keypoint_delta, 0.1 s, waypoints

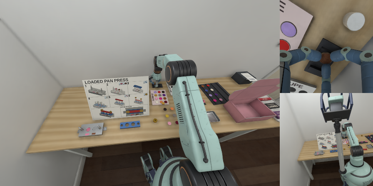R 145 635 640, 0 100 0, -6 0 100, 20, tips 0 -19 133, 15 8 133, -16 9 133. Base. Camera 659, 0 77 64, 100 0 0

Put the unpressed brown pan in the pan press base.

R488474494500500515502500485t500503498i495497497m505497497 B500500500
